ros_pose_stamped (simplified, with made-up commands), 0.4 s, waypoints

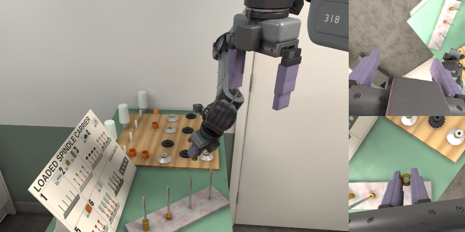R 284 -319 177, 5 -50 -87, -99 -11 0, 18. L 392 -3 538, 0 0 -100, 0 -100 0, 94. Base. Camera 757 310 738, -47 -74 -47, -84 54 -1
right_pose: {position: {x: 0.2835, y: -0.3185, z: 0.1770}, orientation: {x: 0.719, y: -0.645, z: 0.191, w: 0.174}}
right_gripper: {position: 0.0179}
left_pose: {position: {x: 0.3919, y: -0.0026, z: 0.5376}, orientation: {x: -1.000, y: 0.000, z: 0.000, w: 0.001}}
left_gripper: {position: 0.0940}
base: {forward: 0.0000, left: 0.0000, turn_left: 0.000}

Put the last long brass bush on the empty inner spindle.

right_pose: {position: {x: 0.3442, y: -0.2577, z: 0.1824}, orientation: {x: 0.757, y: -0.601, z: 0.200, w: 0.160}}
right_gripper: {position: 0.0088}
left_pose: {position: {x: 0.3920, y: -0.0026, z: 0.5377}, orientation: {x: -1.000, y: 0.000, z: 0.000, w: 0.000}}
base: {forward: 0.0001, left: 0.0002, turn_left: 0.000}
